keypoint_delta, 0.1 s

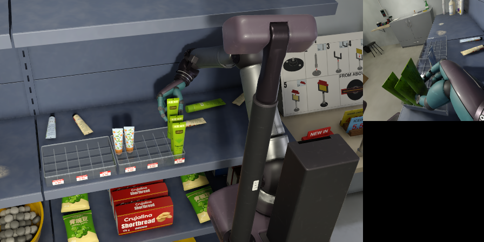R 7 989 1267, 16 61 -78, -98 1 -20, 16, tips 14 24 124, 15 65 125, 7 45 63, -10 43 56, -22 42 51. Base. Camera 1967, 3 62 78, 100 -4 0

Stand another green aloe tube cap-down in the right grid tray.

R502523501485500497515500503t502511498i501489497m500500500r500499500l501500500 B500500500
